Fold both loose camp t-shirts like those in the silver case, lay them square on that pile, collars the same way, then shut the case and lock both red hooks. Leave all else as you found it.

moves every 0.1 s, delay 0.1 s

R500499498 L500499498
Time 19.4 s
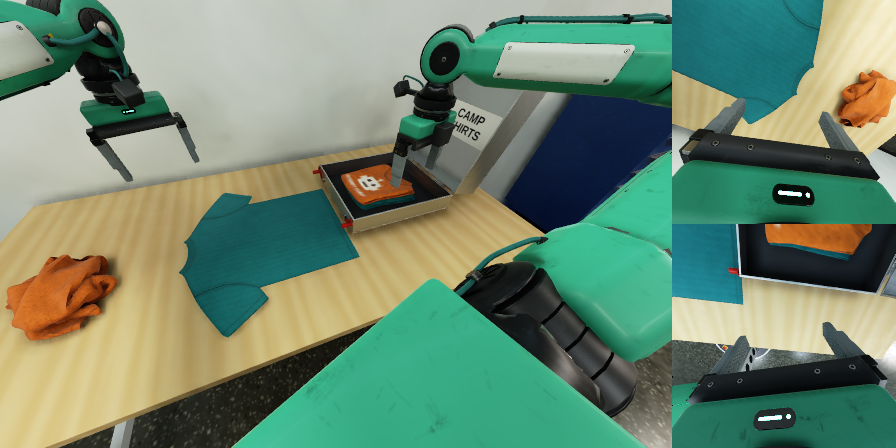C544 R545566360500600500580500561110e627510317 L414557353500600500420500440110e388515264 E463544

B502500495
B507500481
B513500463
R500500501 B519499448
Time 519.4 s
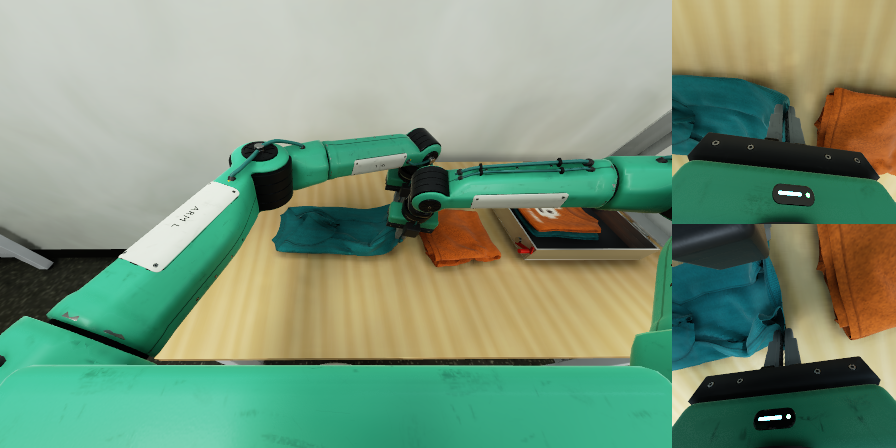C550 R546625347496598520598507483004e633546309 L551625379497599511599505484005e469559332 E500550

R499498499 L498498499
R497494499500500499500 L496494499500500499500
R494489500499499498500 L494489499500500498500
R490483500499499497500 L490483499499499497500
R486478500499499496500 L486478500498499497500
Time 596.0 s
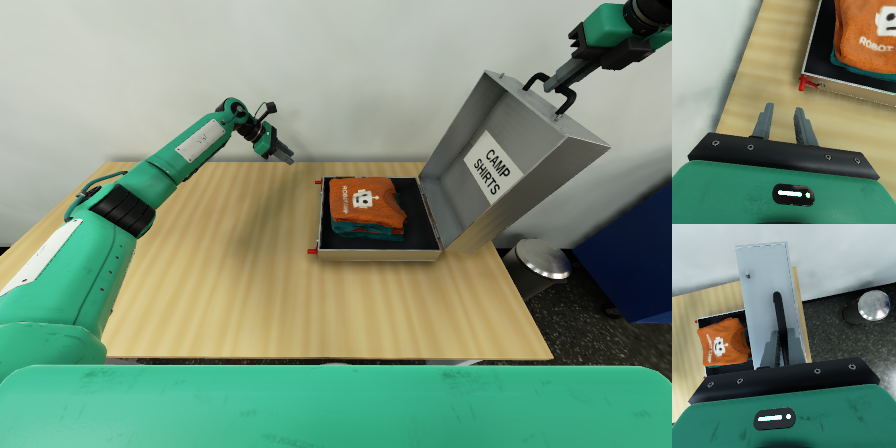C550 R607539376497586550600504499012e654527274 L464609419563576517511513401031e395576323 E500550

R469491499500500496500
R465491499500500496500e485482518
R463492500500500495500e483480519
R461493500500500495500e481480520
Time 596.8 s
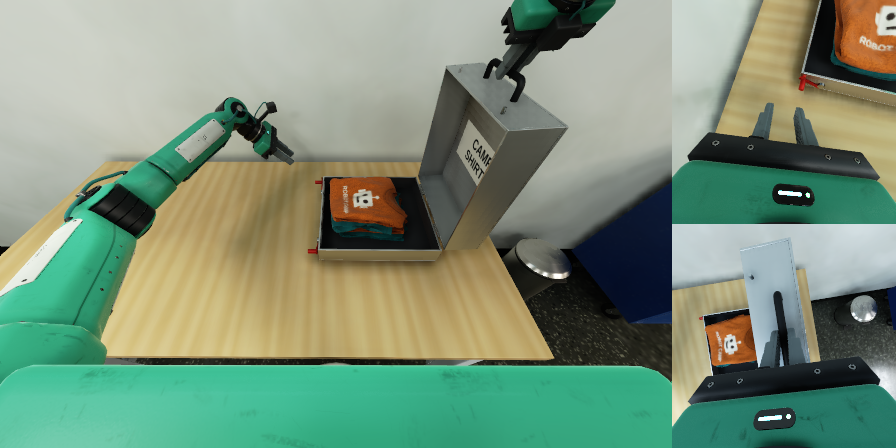C550 R579533376508586550600491500012e642513287 L464609419563576517511513401031e395576323 E500550

R461500500501500495500e475484521
R461501501501500495500e473483520
R462503501500500495500
R463504501500500496500
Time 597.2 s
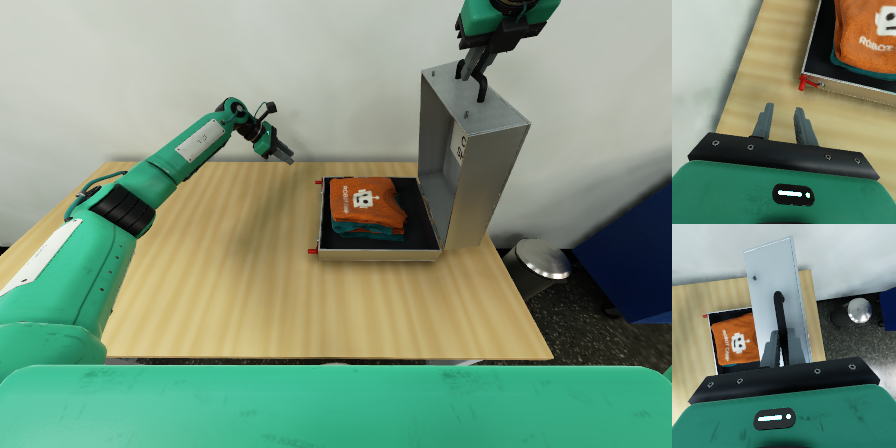C550 R563534376514586550599484500012e632507295 L464609419563576517511513401031e395576323 E500550

R463506501501500496500
R463507501501500495500
R463509501501500495500e467490519
R464510501501500496500e467491518
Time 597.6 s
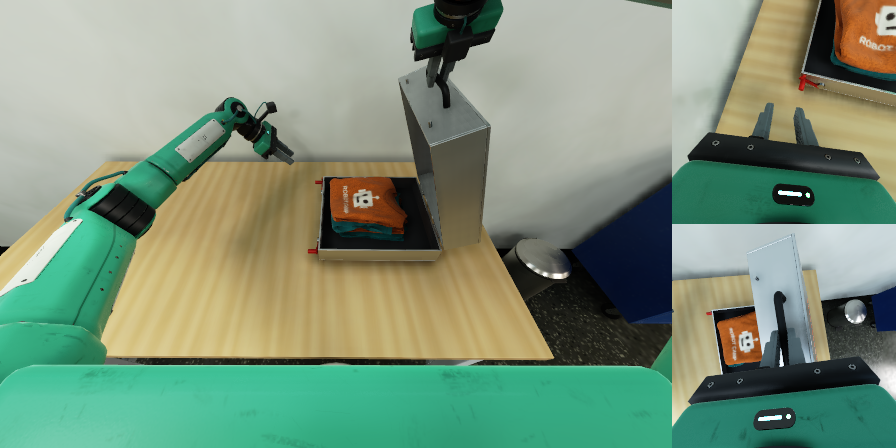C550 R548537376521584550597476500012e620502304 L464609419563576517511513401031e395576323 E500550

R466511501501500496500e467494518
R466513501500500496500e466497519
R466514501501500495500e465498518
R467516501501500495500e465500517
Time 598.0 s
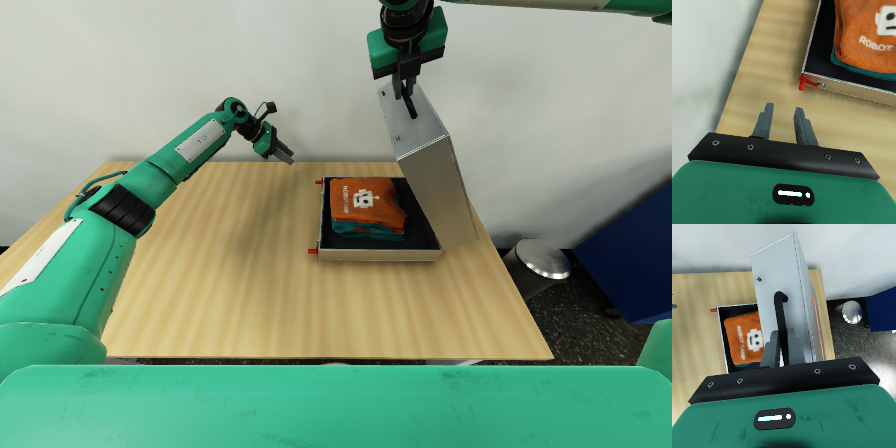C550 R533543376526583549595470500012e606499310 L464609419563576517511513401031e396576323 E500550

R469516501501500496500e466502516
R471517501501500496500e467503515
R475515501501500496500
R480513501501500497500
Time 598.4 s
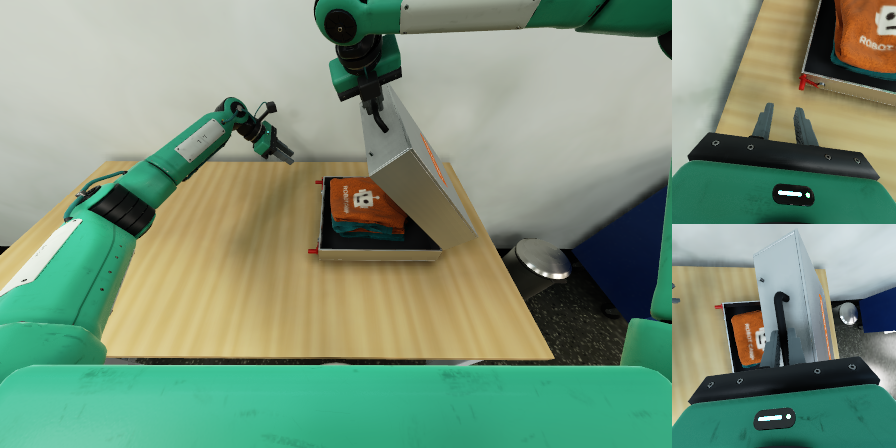C550 R521551376532581550593463500012e593499317 L464609419563576517511513401031e396576323 E500550

R485510501501500498500
R490506501
R495502501
R499499501
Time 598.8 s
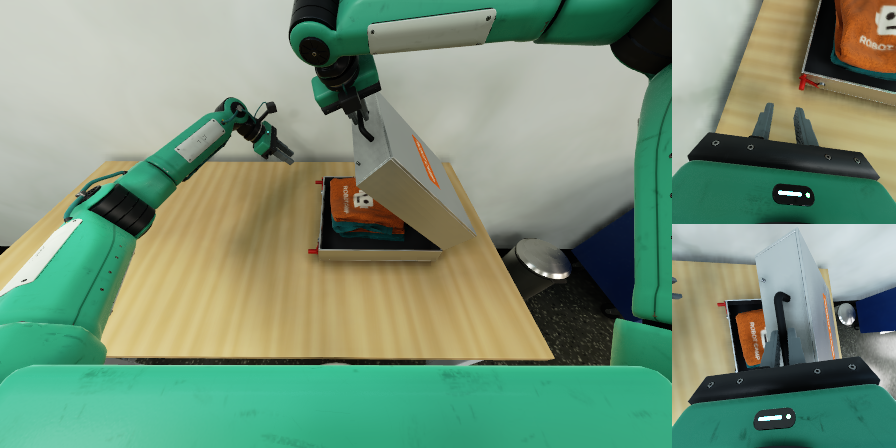C550 R515555376535580550592460500012e585500320 L465609419563576517511513401031e396576323 E500550

hold
hold
R498500501501501499500
R495504502
R491508502501501498500
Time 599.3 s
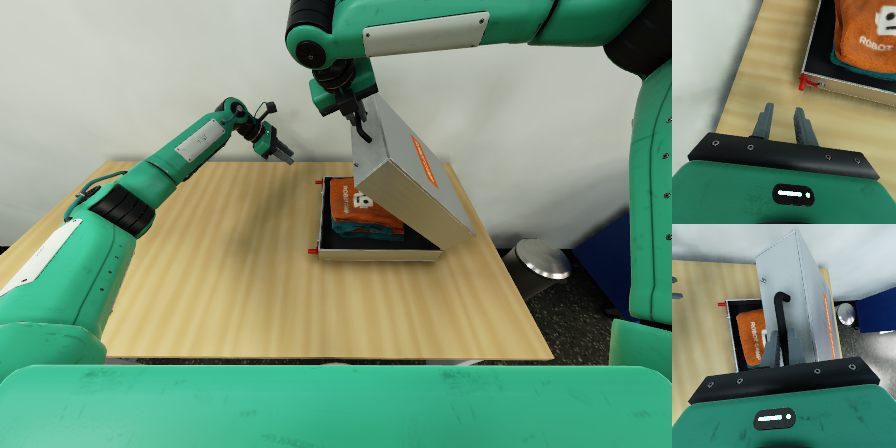C550 R514556376535579549591459500012e583500320 L464609419563576517511513401031e395576323 E500550

R489511502502501497500
R486515503502500497500
R484518503501500497500e475507507
R483521503501501496500
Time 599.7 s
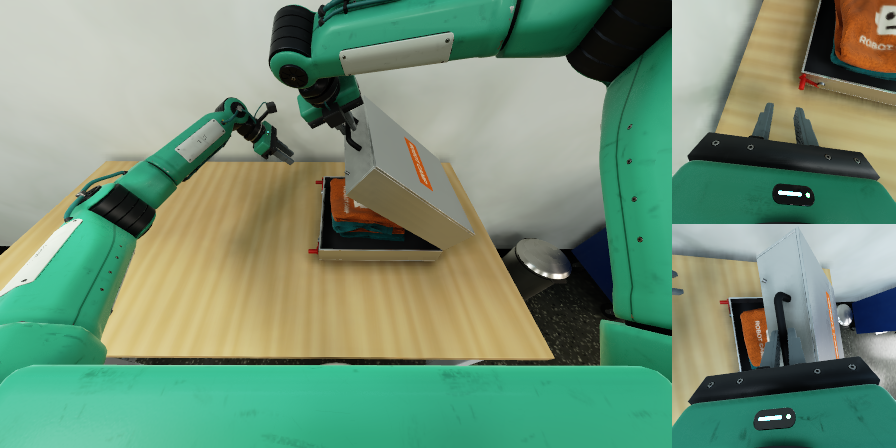C550 R508562376539578550590456500012e576502323 L465609419563576517511513401031e396576323 E500550

R483522503501501496500
R484523503501501496500
R485523502502500496500
R486524502502500496500
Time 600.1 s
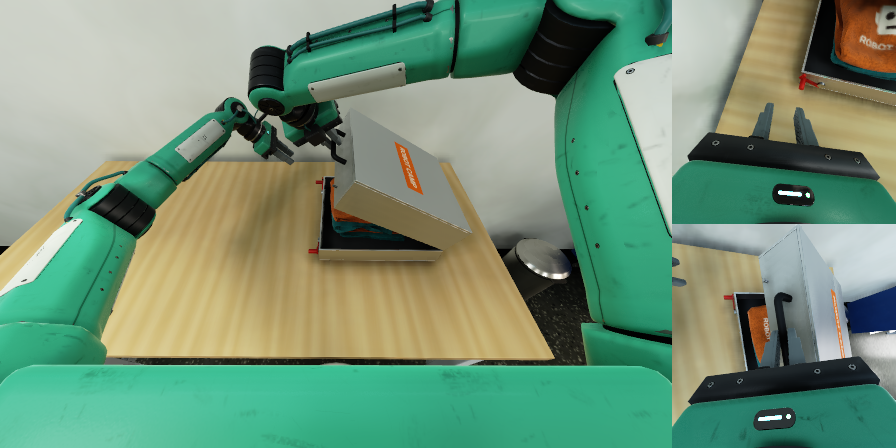C550 R500572376544575549587450500012e565506326 L465609419563576517511513401031e396576323 E500550

R486525502501501497500
R487525502501501497500e474516505
R488525502501501496500
R490525502502501496500
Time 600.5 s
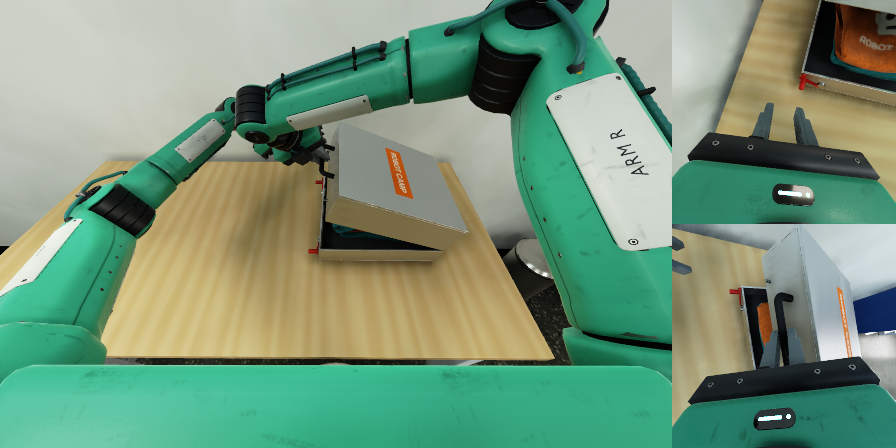C550 R493583376548573549584445500012e555513328 L465609419563576517511513401031e396576323 E500550

R490526502502500496500
R491527502501500496500
R492527502501501497500
R494526502501501497500e480519501
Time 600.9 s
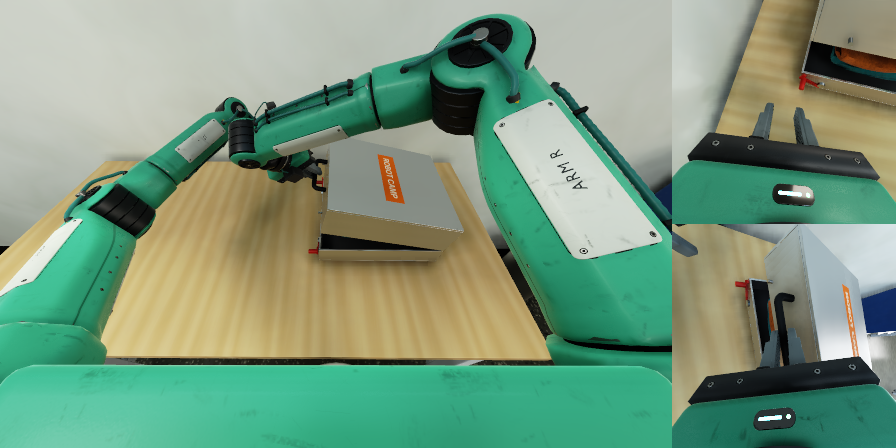C550 R488595376552570549580440500012e545521330 L465609419563576517511513401031e396576323 E500550

R495526502502500496500
R497522502502500497500
R498518502501501498500
R500513502501501498500
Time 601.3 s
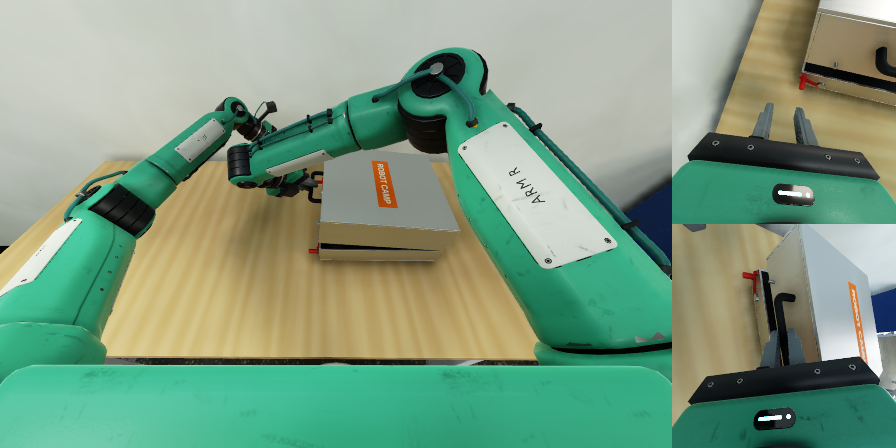C550 R485606376555567550577436500012e538528330 L465609419563576517511513401031e396576323 E500550

R501509502
R502504502
hold
hold
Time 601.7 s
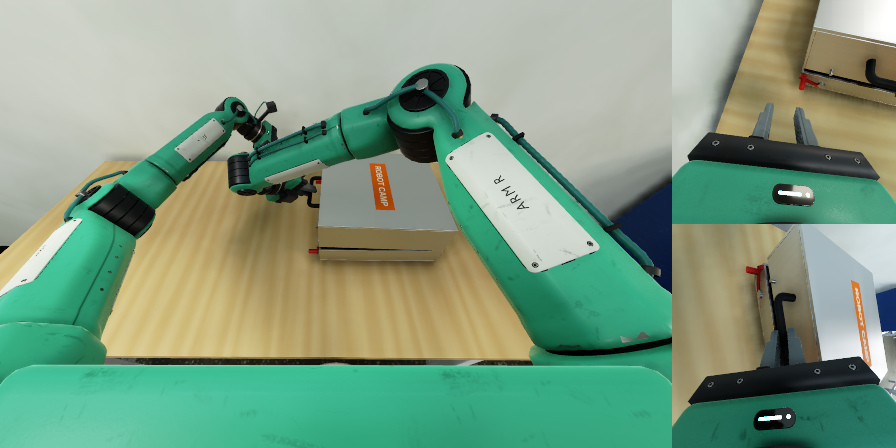C550 R484610376556566549576435500012e535532330 L465609419563576517511513401031e396576323 E500550

hold
R503498502
R503499502
R503500502
R503500502
R503500502
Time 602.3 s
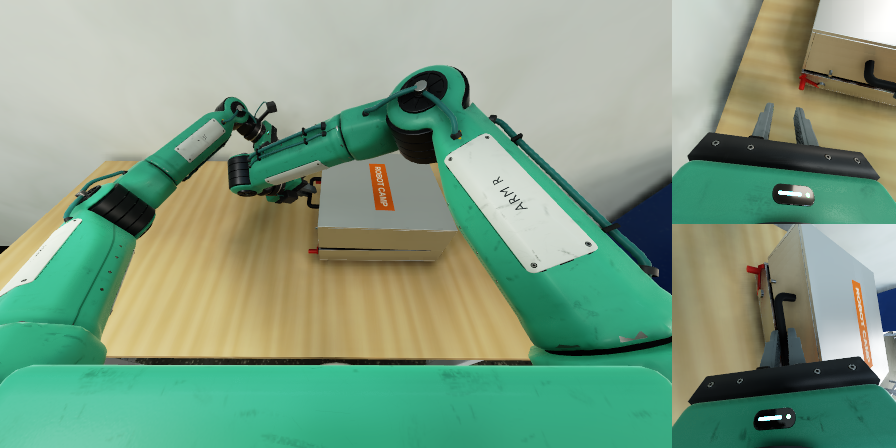C550 R484610376556566549576435500012e535532330 L465609419563576517511513401031e396576323 E500550

R503500502
R503500502
R503500501
R503500501
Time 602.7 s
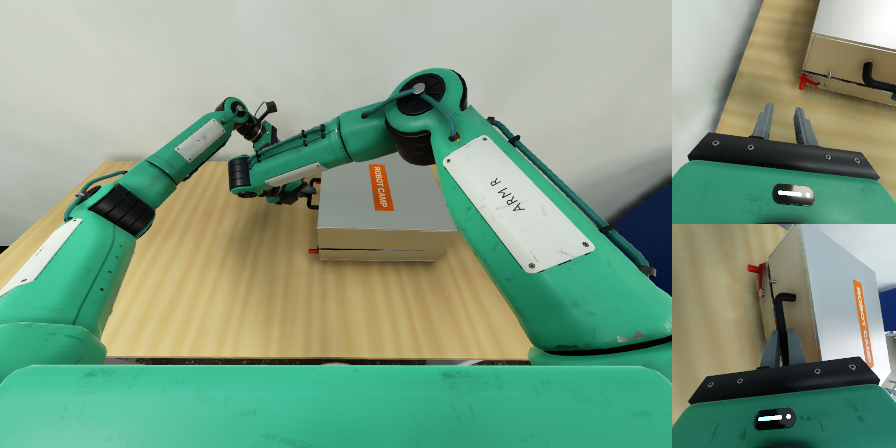C550 R484611376556566550576435500012e535533330 L465609419563576517511513401031e396576323 E500550

R503501501
R503501501
R503500501
R503500501
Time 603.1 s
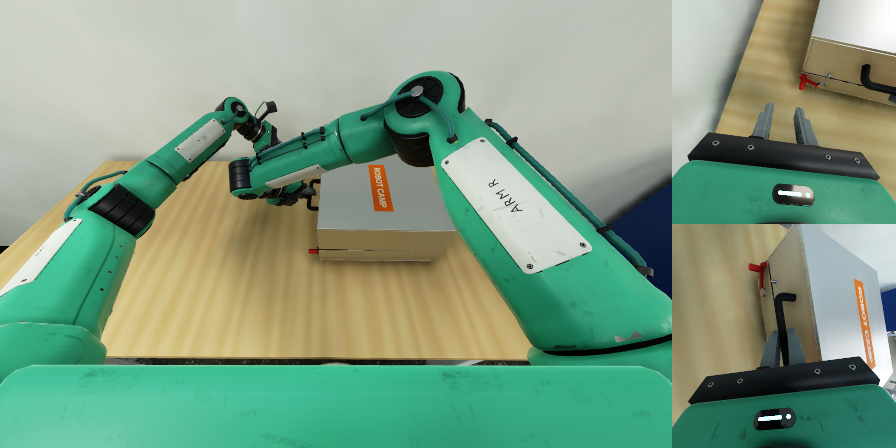C550 R483613376556566550576435500012e534534330 L465609419563576517511513401031e396576323 E500550

R503500501
R503500501
R503500501
R502501501
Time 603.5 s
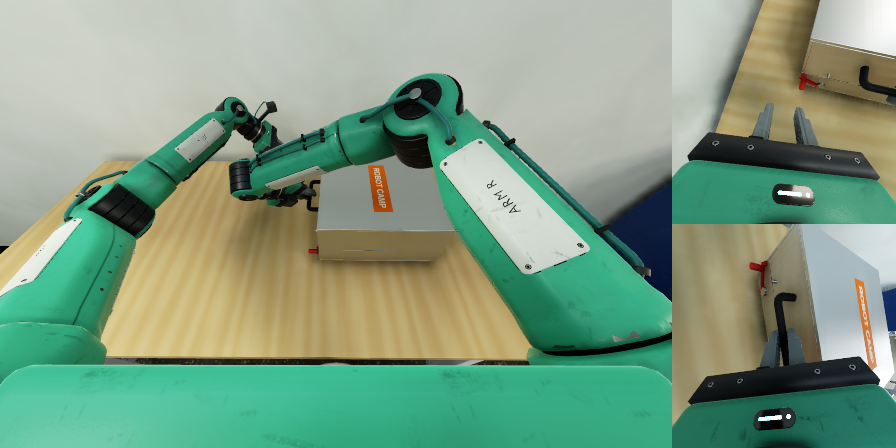C550 R483613376556566550576435500012e534535330 L465609419563576517511513401031e396576323 E500550

R502501501
R501499500500500500500
R502499500
hold
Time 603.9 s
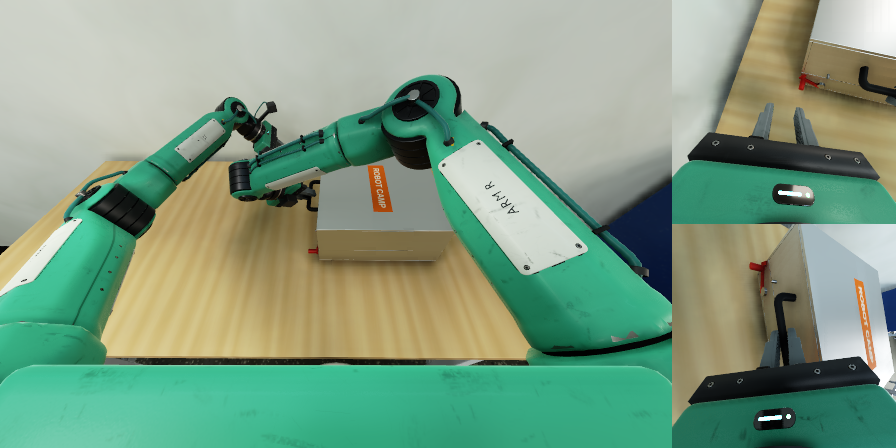C550 R483614376556566550576435501012e534535330 L465609419563576517511513401031e396576323 E500550

R502499500501501500500
hold
hold
R503499501501501500511
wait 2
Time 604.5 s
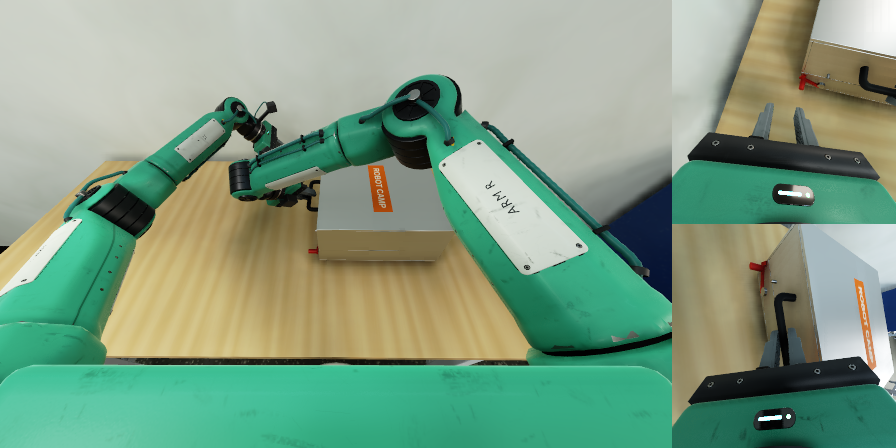C550 R483613377557566550576435500022e534535330 L465609419563576517511513401031e396576323 E500550

hold
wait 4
R502499499
R503499499
hold
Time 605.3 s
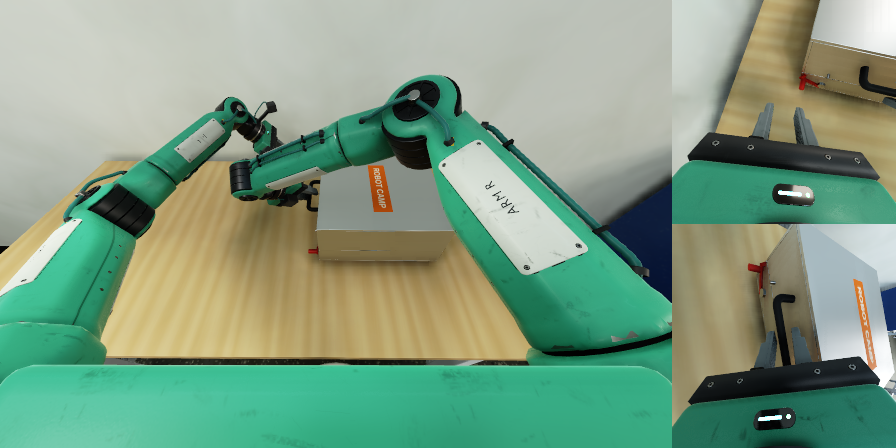C550 R484614377557565550576435499023e534535330 L465609419563576517511513401031e396576323 E500550

hold
hold
R498496498
R496493495
R493489493
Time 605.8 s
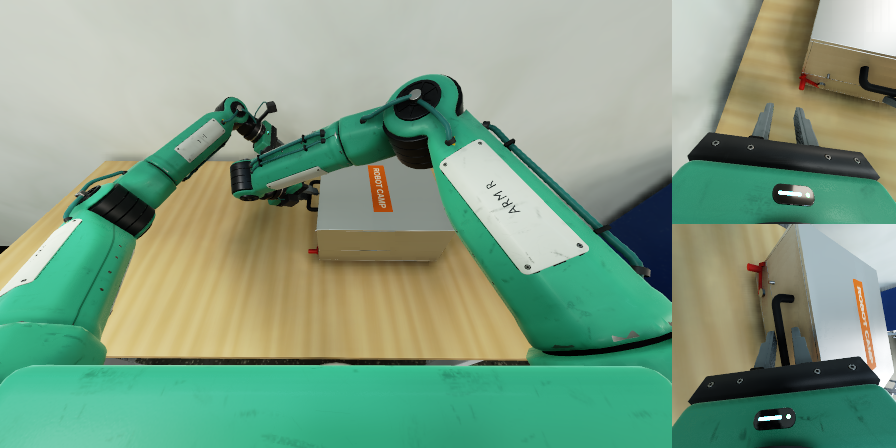C550 R484613377557565550576435499023e534535330 L465609419563576517511513401031e396576323 E500550

R490487491
R488486488
R488488487499499500500
R488492487498498500500
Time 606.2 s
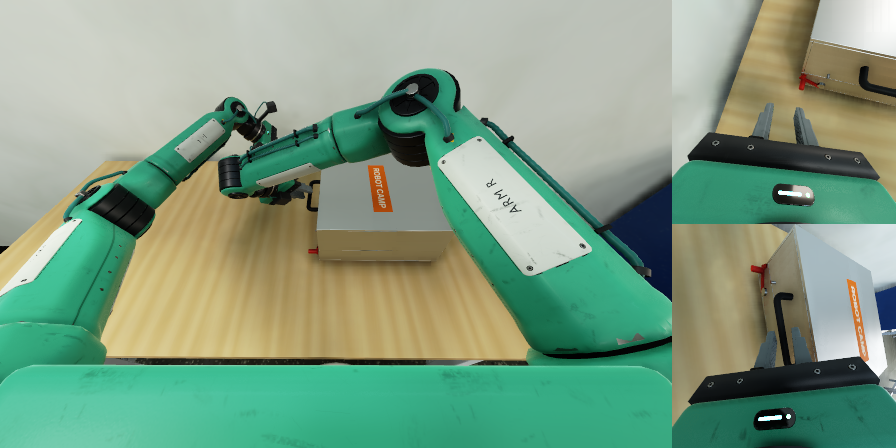C550 R479608373557565550576435499023e531533329 L465609419563576517511513401031e396576323 E500550

R490496487497498499503
R491498486495496497500
R491499487493494496500
R491499487491493495500e490501496
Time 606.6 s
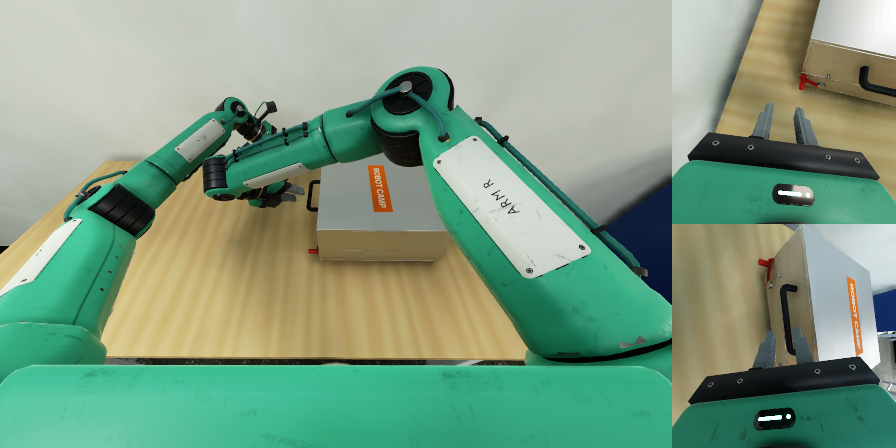C550 R475606368556567549574433505026e528532327 L465609419563576517511513401031e396576323 E500550

R492499487490492495500e491499496
R492499487488490494500
R493499487487489493500
R494499487486489493500
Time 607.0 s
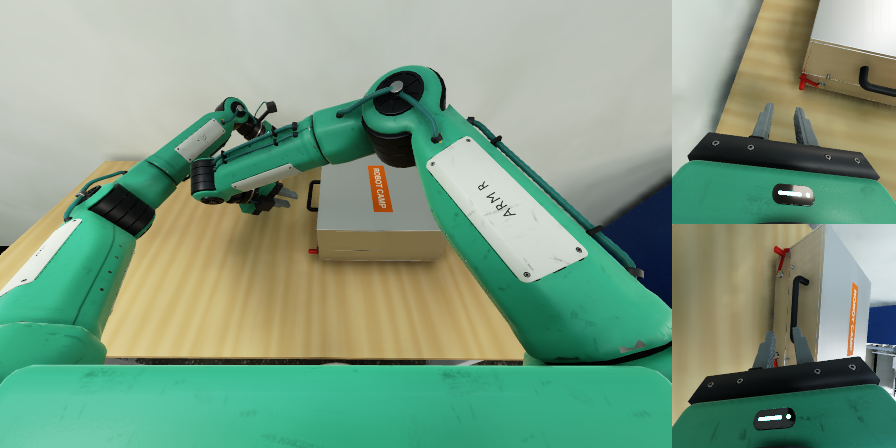C550 R471606363556569546567430524026e525531326 L465609419563576517511513401031e396576323 E500550

R494499487486489493500
R495499487486489493500
R496499488486489493503
R498499488487489493500
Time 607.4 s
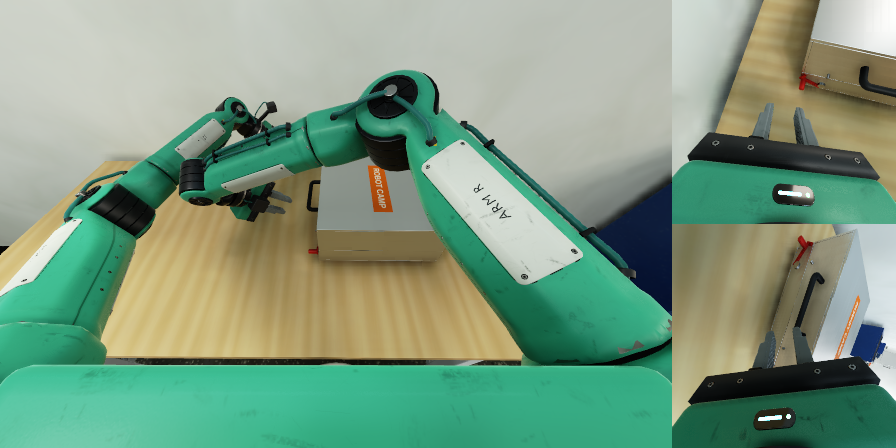C550 R468606358556572541553431549026e523532325 L465609419563576517511513401031e396576323 E500550

R500499488488490494500
R500499488489491495500
R500500488490491496500
R501501487490491496500
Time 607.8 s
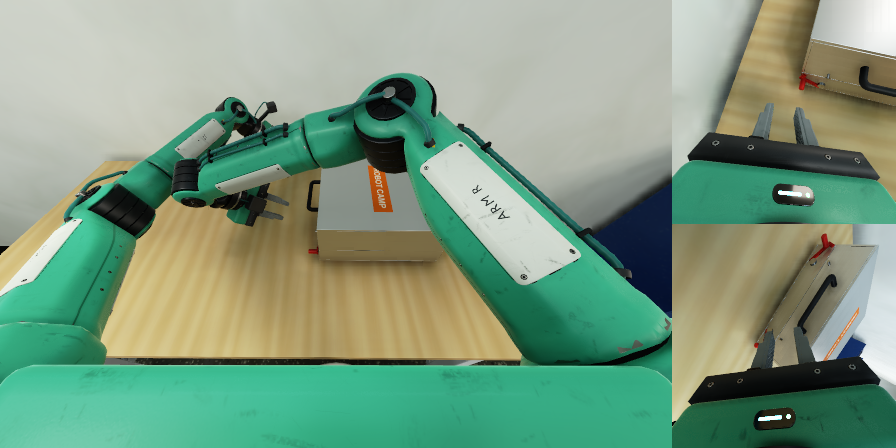C550 R467606353557574536538437568029e523533325 L465609419563576517511513401031e396576323 E500550

R501502487490491496500e498500499
R501503488490491496500
R501503488490491496500
R502504488489490496500
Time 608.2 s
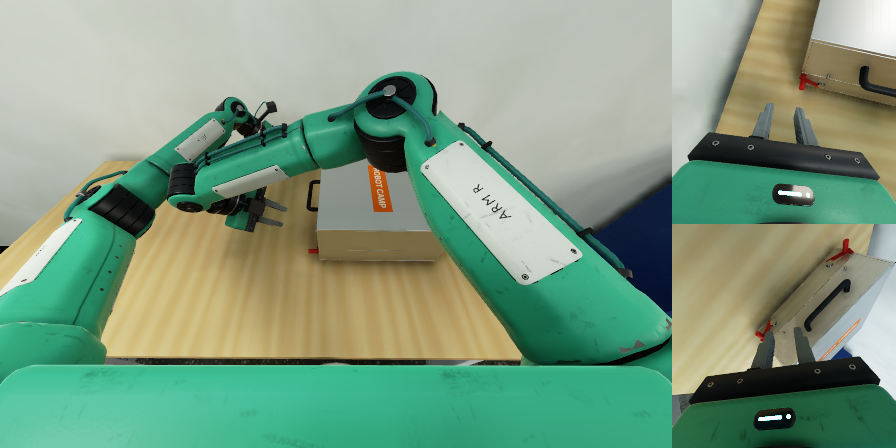C550 R467607348557575533524446581029e523533325 L465609419563576517511513401031e396576323 E500550

R502505488489490496500
R502505488489490496500
R502506488489490496500
R503506489489490497500
